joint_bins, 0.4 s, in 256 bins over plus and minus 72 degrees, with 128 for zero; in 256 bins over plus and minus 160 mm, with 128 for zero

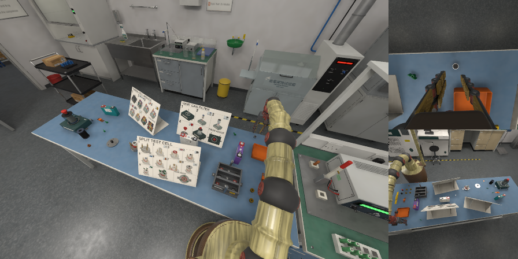R joints 10 66 8 33 0 73 -2, 862 -147 108, -1 0 -100, -13 -99 1, 40. Torso joints 279. Base. Camera 60 207 918, 64 15 -75, 22 -97 0

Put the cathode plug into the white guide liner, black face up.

129 140 125 119 128 126 127 78 128 128 128 128
